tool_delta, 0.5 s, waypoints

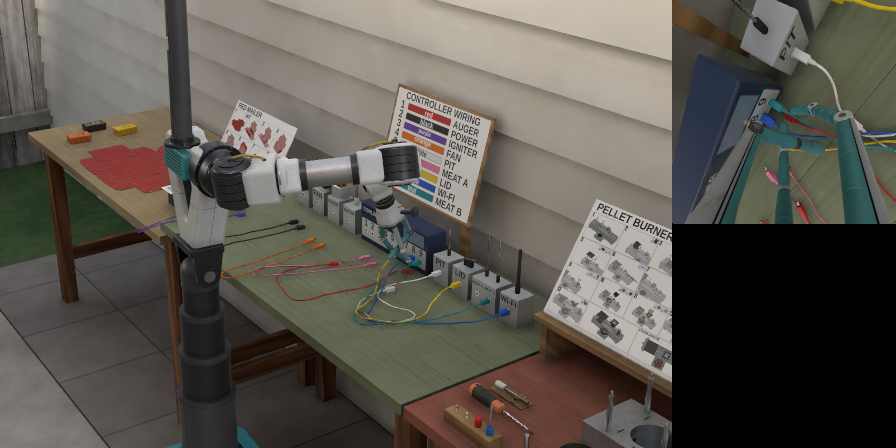R 202 1265 2685, 35 91 22, -77 42 -48, 46, tips 0 53 154, 15 9 199, -15 9 200. Base. Camera 1330, 0 40 92, 100 0 0

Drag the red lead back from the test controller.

R500640428501516535500t500500500i500500500m500500500
